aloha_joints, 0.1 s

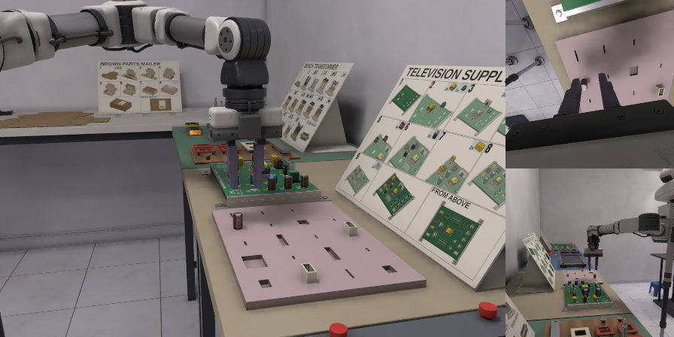R joints -68 100 94 121 84 82 -154, 655 54 82, 1 0 -100, 98 21 1, 29. Torso joints 613. Base. Camera 659 -623 279, 1 97 -25, 100 -1 0
[-1.181, 1.739, 1.633, 2.107, 1.461, 1.429, -2.693, 0.27, 0.613, 0.000, 0.000, 0.000]

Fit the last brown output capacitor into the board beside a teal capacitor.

[-1.140, 1.737, 1.642, 2.146, 1.469, 1.416, -2.771, 0.27, 0.613, 0.000, 0.000, 0.000]
